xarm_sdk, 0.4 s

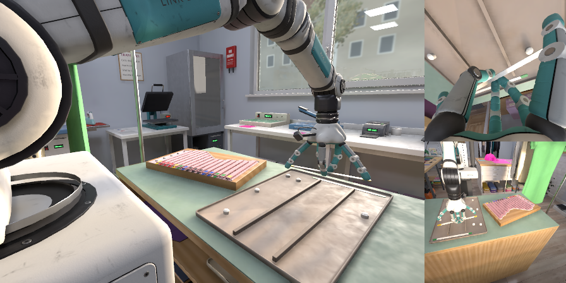R 766 20 68, 1 -5 -100, 99 16 1, 9, tips 0 -14 147, 105 -34 135, 7 10 147, -7 10 147, -106 -34 135. Base. Camera 100 -234 299, 62 75 -21, 77 -64 -2
arm.set_servo_cartesian([766.2, 19.6, 67.9, 179.7, 3.1, 99.2])
arm.set_gripper_position(49)
arm.move_thumb(0.0, -13.6, 146.6)
arm.move_index(105.2, -34.5, 135.0)
arm.move_middle(7.4, 9.7, 147.1)
arm.move_ring(-6.8, 9.8, 147.2)
arm.move_little(-105.6, -34.1, 135.2)
base.move(0.0, 0.0, 0.0)

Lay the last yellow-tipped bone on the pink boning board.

arm.set_servo_cartesian([706.1, 52.4, 68.1, 180.0, 2.9, 116.3])
arm.set_gripper_position(0)
arm.move_thumb(0.0, -11.6, 145.9)
arm.move_index(104.8, -34.4, 135.2)
arm.move_middle(5.5, 8.4, 146.3)
arm.move_ring(-5.9, 7.7, 146.1)
arm.move_little(-105.5, -33.9, 135.3)
base.move(-0.1, 0.2, 0.0)
